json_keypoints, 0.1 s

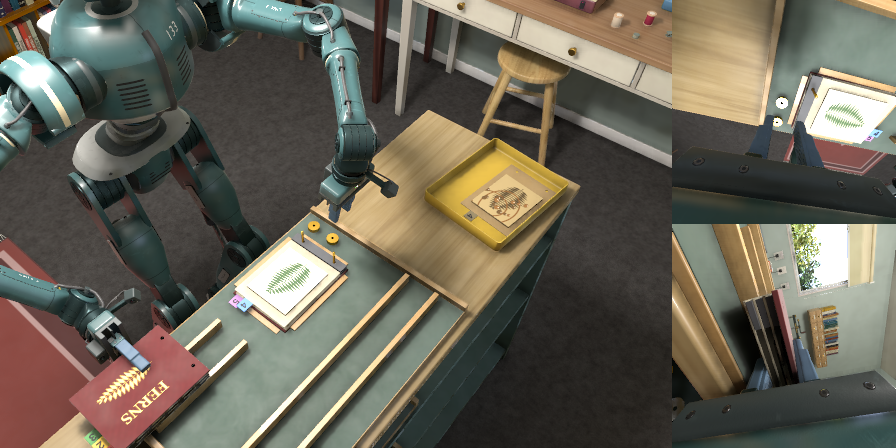R 476 -390 48, 100 0 1, -1 0 100, 26. L 551 75 137, -17 0 -99, 1 -100 0, 29. Base. Camera 1084 -568 1085, -42 49 -76, 76 64 0
{"right": {"points": [355.7, -389.2, 47.5, 475.9, -389.7, 25.5, 475.5, -389.6, 71.2]}, "left": {"points": [571.1, 75.2, 255.1, 550.9, 51.1, 136.8, 550.6, 99.8, 137.0]}, "base": [0.0, 0.0, 0.000]}

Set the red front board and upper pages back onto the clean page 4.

{"right": {"points": [355.8, -389.2, 62.6, 475.9, -389.7, 42.2, 475.6, -389.6, 85.2]}, "left": {"points": [571.0, 75.2, 255.1, 550.8, 51.1, 136.8, 550.5, 99.9, 136.9]}, "base": [0.0, 0.1, 0.000]}
